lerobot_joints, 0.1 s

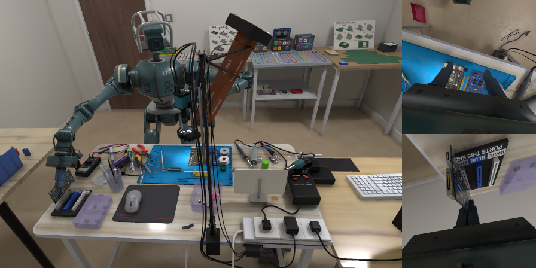R joints 65 37 -51 60 44 -57 24, 728 -366 95, 70 -8 -71, 11 99 0, 1. L joints 88 69 -95 126 82 -78 55, 382 258 61, 11 -7 -99, 5 100 -7, 70. Torso joints 266. Base. Camera 1446 264 771, -84 -2 -54, 2 100 -6
{"right_j1.pos": 65.0, "right_j2.pos": 37.1, "right_j3.pos": -50.8, "right_j4.pos": 60.0, "right_j5.pos": 44.4, "right_j6.pos": -56.8, "right_j7.pos": 23.6, "right_grip.pos": 1, "left_j1.pos": 88.5, "left_j2.pos": 69.2, "left_j3.pos": -95.5, "left_j4.pos": 125.9, "left_j5.pos": 82.2, "left_j6.pos": -77.8, "left_j7.pos": 54.7, "left_grip.pos": 64, "t1.pos": 266.1, "forward.pos": 0.0, "left.pos": 0.0, "turn_left.pos": 0.0}

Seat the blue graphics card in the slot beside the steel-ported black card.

{"right_j1.pos": 68.3, "right_j2.pos": 31.7, "right_j3.pos": -50.8, "right_j4.pos": 48.6, "right_j5.pos": 45.3, "right_j6.pos": -53.4, "right_j7.pos": 18.3, "right_grip.pos": 0, "left_j1.pos": 87.3, "left_j2.pos": 69.6, "left_j3.pos": -96.1, "left_j4.pos": 121.0, "left_j5.pos": 80.8, "left_j6.pos": -78.0, "left_j7.pos": 49.0, "left_grip.pos": 64, "t1.pos": 266.1, "forward.pos": 0.0, "left.pos": 0.1, "turn_left.pos": 0.0}
